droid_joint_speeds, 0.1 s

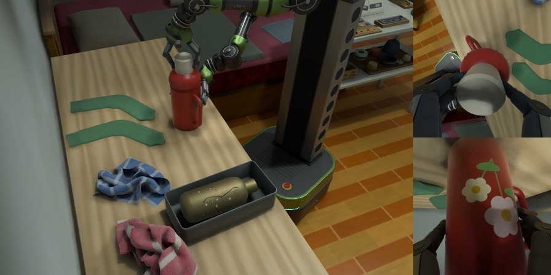R joints -22 -2 64 -83 -52 -1, 565 -145 118, 85 14 -50, -16 99 0, 115, tips 0 -67 146, 12 65 147, -12 65 147. L joints -36 30 66 7 -64 167, 570 -147 270, -7 9 -99, 67 -74 -12, 57, tips 0 38 145, 12 -36 145, -12 -35 146. Torso joints 823. Base. Camera 1317 730 959, -52 -53 -67, -72 70 0

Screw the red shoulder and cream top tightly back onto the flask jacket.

[0.00, 0.00, 0.00, 0.00, 0.00, 0.00, 0.15, 0.000, 0.013, 0.002, 0.000, -0.010, 0.001, 0.000, -0.011, 0.001, 0.00, 0.00, -0.06, 0.00, 0.05, -0.01, 0.67, 0.000, 0.000, 0.000, 0.000, 0.000, 0.000, 0.000, 0.000, 0.000, 0.000, 0.000, 0.000, 0.00]
